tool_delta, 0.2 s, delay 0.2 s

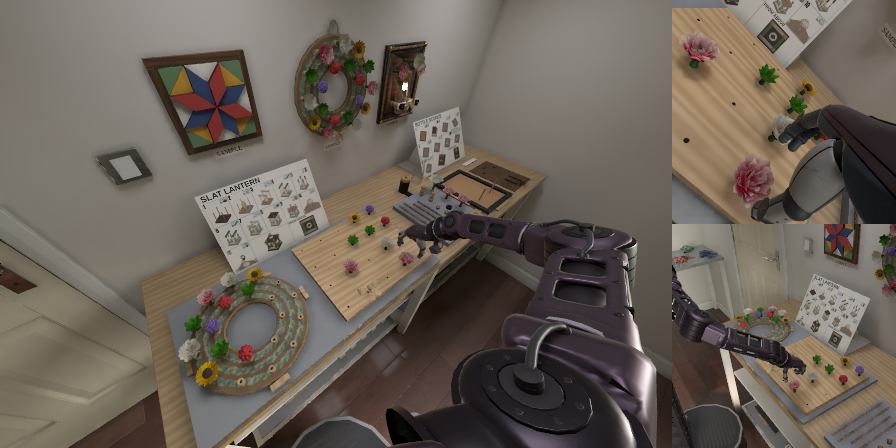R 245 588 486, 0 100 0, -66 0 75, 61, tips 12 3 104, 20 76 105, 5 76 105, -8 34 55, -18 33 50. Base. Head -26 44. Camera 709, 0 70 72, 100 0 0

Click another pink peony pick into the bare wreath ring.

R500500530500500500489t500506500i500494500m500495500r500500500l500500500 B500500500 E500500
